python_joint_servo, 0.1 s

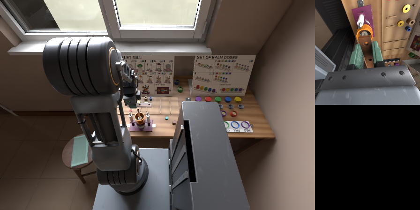R joints 86 11 131 -1 37 -86, 81 -331 961, -1 -1 -100, 1 -100 1, 23. Torso joints 529. Base. Head -89 54. Camera -58 94 1546, 1 -58 -81, -100 -2 0
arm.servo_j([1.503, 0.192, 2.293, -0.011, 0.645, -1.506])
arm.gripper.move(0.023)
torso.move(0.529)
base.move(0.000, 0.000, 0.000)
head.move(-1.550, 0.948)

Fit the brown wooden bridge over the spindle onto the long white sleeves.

arm.servo_j([1.471, 0.186, 2.336, -0.005, 0.614, -1.480])
arm.gripper.move(0.013)
